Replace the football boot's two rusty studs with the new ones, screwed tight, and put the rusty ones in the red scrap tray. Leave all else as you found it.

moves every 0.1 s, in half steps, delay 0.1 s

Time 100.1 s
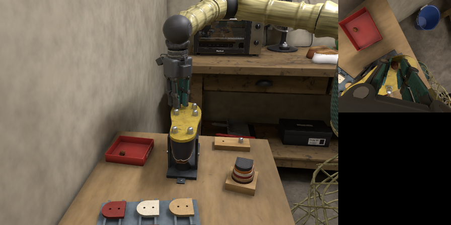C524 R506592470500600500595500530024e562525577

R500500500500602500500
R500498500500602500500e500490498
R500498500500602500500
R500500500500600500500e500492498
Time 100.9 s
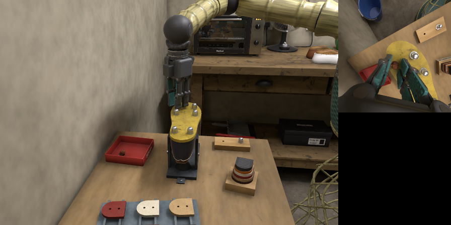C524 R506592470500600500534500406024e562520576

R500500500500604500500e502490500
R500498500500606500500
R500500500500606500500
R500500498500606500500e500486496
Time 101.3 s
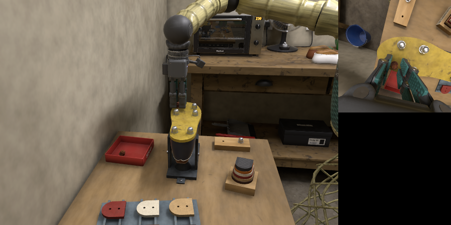C524 R506592470500600500466500406024e563517575

R500498498500604500500
R500498500500604500500e500488496
R500500502502598500500
R500500500502582500500
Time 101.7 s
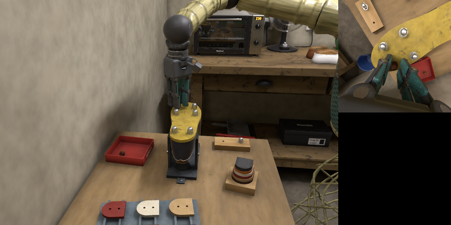C524 R506592470500600500410500457024e563514574

R500498498500556500500
R502498500500526500500
hold
R500500500500500500500
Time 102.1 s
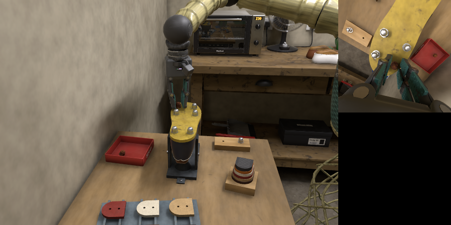C524 R506592470500600500401500490024e563512574

hold
R500500498500500500476
hold
hold
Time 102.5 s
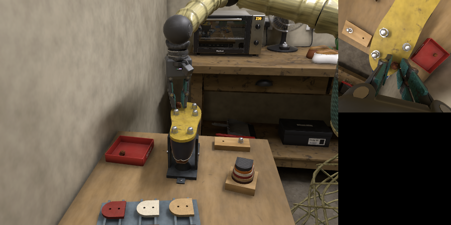C524 R506592470500600500401500490012e563512574

hold
R500500500500488500500e500510504
R500500500500462500500
R500498500500436500500
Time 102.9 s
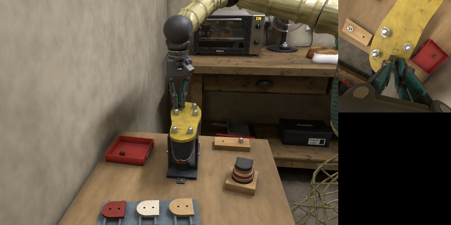C524 R506592470500600500404500471011e563514574

R500498498500414500500
R500498498500400500500e499518506
R500496498498396500500
R500496500498394500500
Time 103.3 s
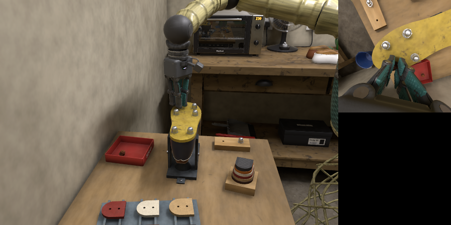C524 R506592470500600500441500420011e563517575

R500496500500396500500e500516504
R500496498500396500500
R500494498498394500500
R500494498498392500500e500514504
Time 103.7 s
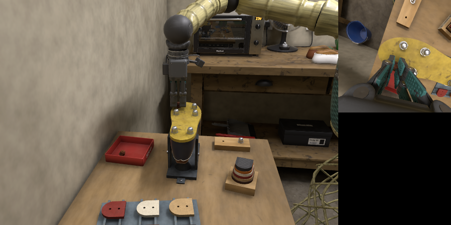C524 R506592470500600500515500401011e563519576

R500494498500396500500
R500494498500396500500
R500494498500394500500e498514500
R500494498500398500500
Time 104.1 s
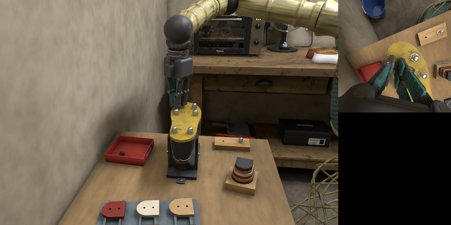C524 R506592470500600500586500448011e562522576

R500494500498398500500
R500494500500398500500
R500494498500398500500e498512500
R500494498500400500500
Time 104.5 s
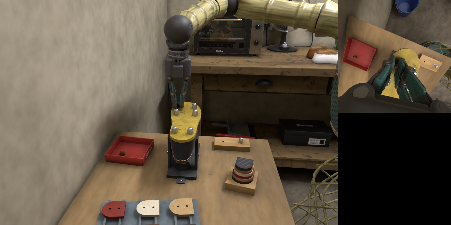C524 R506592470500600500598500521011e562525577

R500494498500398500500
R500494498500400500500e500510502
R500494498500398500500
R500494500500400500500
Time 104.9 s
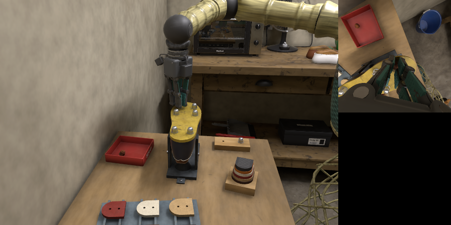C524 R506592470500600500557500582011e562527577

R500494500500396500500e498506498
R500494500500396500500
R500494500500396500500
R500494500500394500500e498506498
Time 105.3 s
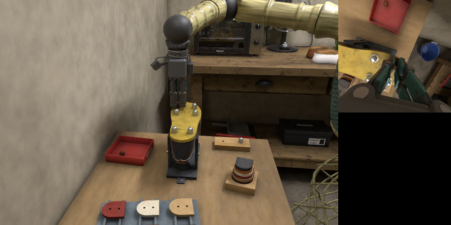C524 R506592470500600500493500600011e562528577

R500494498500406500500
R500494500500428500500
R500494500500456500500
hold
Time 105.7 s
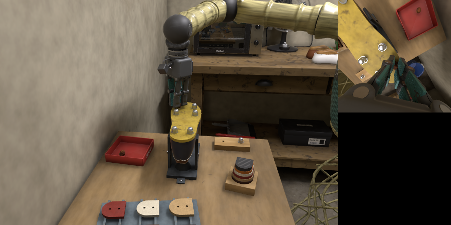C524 R506592470500600500442500582011e562529577

hold
R500498500500508500512
R500498500500518500500e498504498
R500500498502530500500
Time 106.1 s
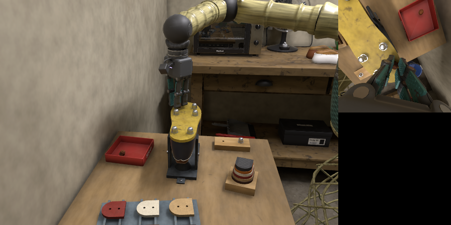C524 R506592470500600500449500586023e562530577

R502504498502544500500
R502502500500570500500
R502500500500592500500e502498502
R500500500500602500500
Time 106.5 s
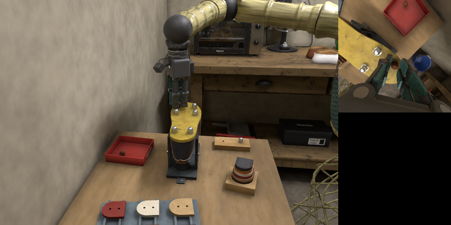C524 R506592470500600500502500600023e562529577

R498500498500604500500
R500498498500604500500e502494502
R502498498500604500500
R500500500500602500500
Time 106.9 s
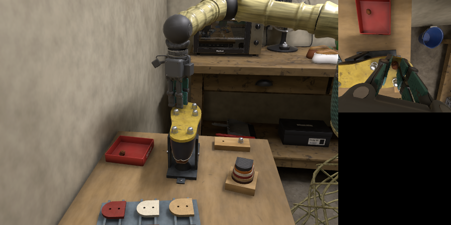C524 R506592470500600500571500570023e562527577

R500500500500600500500e500490498
R500500500500600500500
R500500500500600500500e502496502
R500498500500600500500
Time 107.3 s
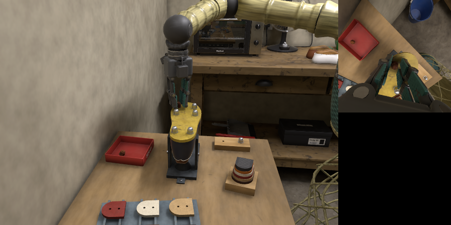C524 R506592470500600500599500512023e562525577

R500500498500602500500
R500498498500602500500e500490498
R502498500502602500500
R500500500500604500500e500492498
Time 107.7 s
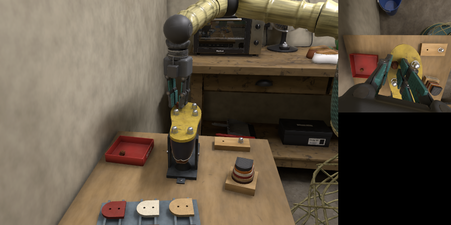C524 R506592470500600500574500433023e562523576

R500500498500604500500
R500500500500604500500
R500498500500604500500e502488500
R500498500500606500500
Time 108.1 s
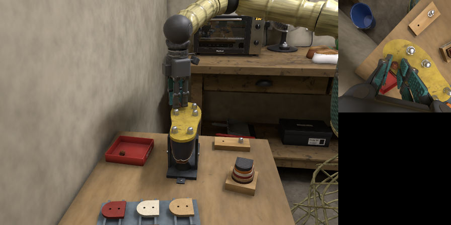C524 R506592470500600500505500400023e563520576

R500500500502606500500e500492498
R500500498502604500500
R500500498500606500500
R500498500500606500500
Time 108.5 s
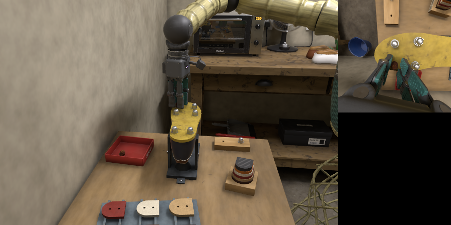C524 R506592470500600500433500426023e563517575

R502498500500604500500e502486498
R500498500500598500500
R500502500500582500500
R500500500500556500500
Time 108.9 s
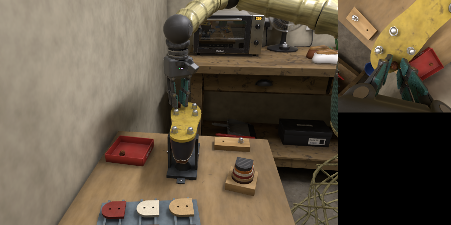C524 R506592470500600500402500483023e563514574

R500498498500526500500e498500498
hold
hold
R500500500500500500500
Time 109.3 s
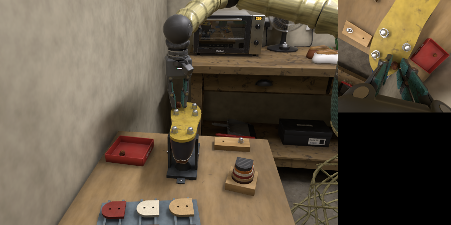C524 R506592470500600500401500490023e563514574

hold
hold
R500500500500500500477
hold
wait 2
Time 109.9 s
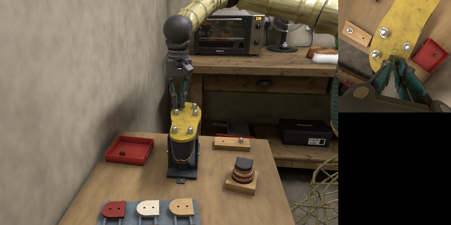C524 R506592470500600500401500490011e563514574

R500498498500488500500
R500498498500462500500
R500498498500436500500
R500498498500414500500e499518506
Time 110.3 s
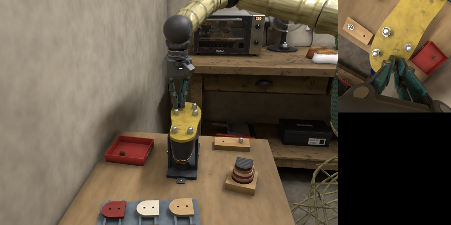C524 R506592470500600500404500471011e563514574

R500496500500400500500
R500496500500396500500
R500496498500396500500
R500494498500396500500e500514504
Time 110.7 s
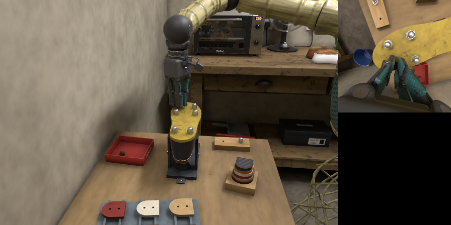C524 R506592470500600500457500410011e563517575

R500494498500394500500
R500494498498394500500
R500494498498394500500e500516504
R500494498500396500500
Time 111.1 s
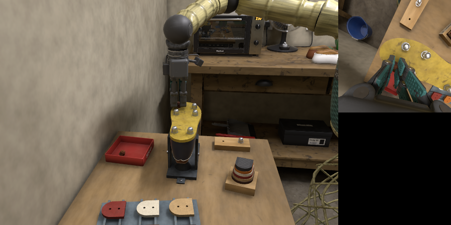C524 R506592470500600500524500403011e562521576

R500494498500394500500
R500494498498394500500e500510502
R500494498498396500500
R500494498500398500500e498514500
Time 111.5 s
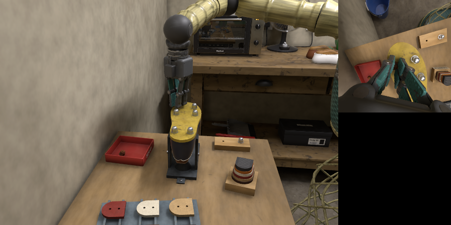C524 R506592470500600500585500448011e562523576

R500494498500398500500
R500494498498400500500
R500494498498400500500e500510502
R500494498500398500500
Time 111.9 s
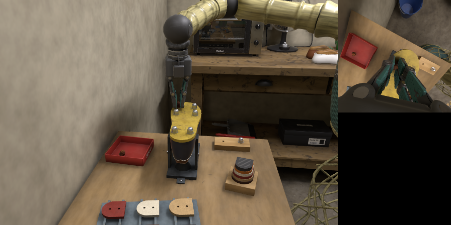C524 R506592470500600500595500530011e562526577

R500494498500398500500
R500494498500398500500e500510502
R500494500500400500500
R500494500500398500500
